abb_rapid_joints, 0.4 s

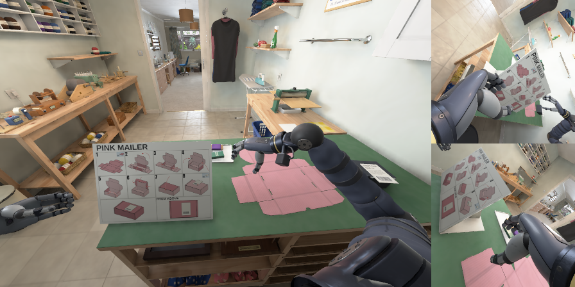R joints 4 61 19 133 75 -75 7, 439 -301 194, 21 11 -97, 86 45 24, 76, tips 15 2 125, 21 93 126, 4 94 125, -12 95 122, -28 96 107. L joints 27 41 1 83 108 -84 46, 539 270 179, -26 -97 -1, -86 23 45, 45, tips 15 -18 124, 21 -77 125, 4 -79 125, -12 -78 122, -27 -80 109. Torso joints 679. Base. Head -25 35. Camera 130 -37 557, 74 -35 -57, -42 -91 0
T_ROB_R: MoveAbsJ [4.0,61.5,19.3,132.9,75.4,-75.1,7.2], vmax, fine, tool0;
T_ROB_R: g_MoveTo 76.2;
T_ROB_R: Set_thumb [15.4,2.3,125.2];
T_ROB_R: Set_index [20.9,93.2,125.7];
T_ROB_R: Set_middle [4.1,93.9,125.2];
T_ROB_R: Set_ring [-12.1,94.6,121.5];
T_ROB_R: Set_little [-27.8,95.8,106.5];
T_ROB_L: MoveAbsJ [26.9,40.9,0.7,82.5,108.4,-84.1,46.2], vmax, fine, tool0;
T_ROB_L: g_MoveTo 44.9;
T_ROB_L: Set_thumb [15.2,-18.0,124.4];
T_ROB_L: Set_index [21.1,-77.1,125.5];
T_ROB_L: Set_middle [4.0,-78.7,125.4];
T_ROB_L: Set_ring [-12.1,-78.1,121.6];
T_ROB_L: Set_little [-27.3,-80.4,108.9];
Set_torso [678.7];
Set_base [0.0,0.0,0.0];
Set_head [-25.1,35.0];

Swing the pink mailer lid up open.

T_ROB_R: MoveAbsJ [2.9,61.1,21.1,131.4,76.5,-75.4,5.0], vmax, fine, tool0;
T_ROB_R: g_MoveTo 69.5;
T_ROB_R: Set_thumb [15.4,9.3,125.0];
T_ROB_R: Set_index [20.9,88.5,125.7];
T_ROB_R: Set_middle [4.1,89.1,125.2];
T_ROB_R: Set_ring [-12.1,90.7,121.5];
T_ROB_R: Set_little [-27.8,92.7,108.1];
T_ROB_L: MoveAbsJ [31.8,37.8,-2.2,73.2,107.6,-84.9,43.7], vmax, fine, tool0;
T_ROB_L: g_MoveTo 34.6;
T_ROB_L: Set_thumb [15.2,-27.4,122.4];
T_ROB_L: Set_index [21.1,-71.2,124.5];
T_ROB_L: Set_middle [4.0,-74.5,124.4];
T_ROB_L: Set_ring [-12.1,-73.9,121.6];
T_ROB_L: Set_little [-27.3,-75.9,108.9];
